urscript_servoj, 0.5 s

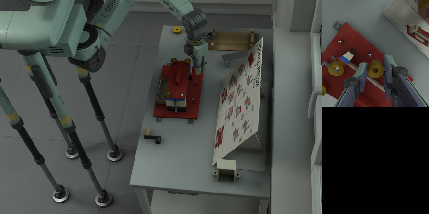R joints -67 110 79 114 68 92 -89, 651 47 146, 1 1 -100, 65 -76 0, 24. Torso joints 619. Base. Camera 840 -1179 1560, -17 57 -80, 98 15 -11
servoj([-1.1701, 1.9236, 1.3744, 1.9851, 1.1803, 1.5976, -1.5616])
rq_move(204)
set_torso([0.619])
set_base([0.000, 0.000, 0.0000])

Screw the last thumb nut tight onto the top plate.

servoj([-0.9702, 1.9187, 1.2772, 2.0902, 1.1223, 1.6408, -2.3615])
rq_move(222)
set_base([0.000, 0.000, 0.0002])
